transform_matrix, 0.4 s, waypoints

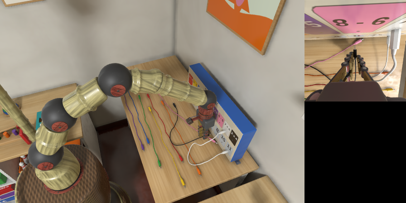R 731 -148 70, 9 -2 -100, -17 -99 0, 11. Camera 242 -584 989, 29 62 -72, 88 -48 -6
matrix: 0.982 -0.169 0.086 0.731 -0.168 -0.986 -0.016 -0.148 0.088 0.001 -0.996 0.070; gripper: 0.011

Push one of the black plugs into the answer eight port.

matrix: 0.981 -0.170 0.093 0.747 -0.169 -0.985 -0.016 -0.157 0.094 0.000 -0.996 0.064; gripper: 0.000
